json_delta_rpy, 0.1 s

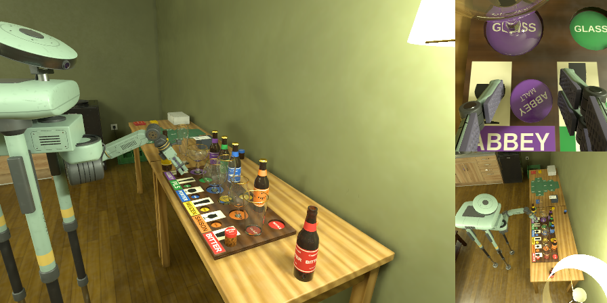R 608 324 63, 53 8 -85, 15 -99 0, 61. Base. Camera 446 -971 602, 29 90 -33, 95 -30 2

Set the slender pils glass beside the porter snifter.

{"arm": {"position": {"x": -0.1, "y": -0.5, "z": 5.5}}}
